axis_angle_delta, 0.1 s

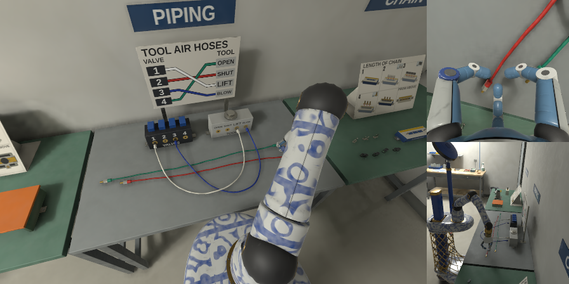R 454 -356 879, 0 -6 -100, 100 -6 1, 27, tips 0 -22 132, 18 10 133, -19 11 132. Base. Camera 15 132 1605, 63 -16 -76, -25 -97 0

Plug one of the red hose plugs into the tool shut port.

position: 0.3 -1.4 -0.9; rotation: -0.52 0.85 0.05 0.3; gripper: 2.7; thumb: 0.0 0.0 0.0; index: 0.0 0.0 0.0; middle: 0.0 0.0 0.0
base: 0.0 0.0 0.0
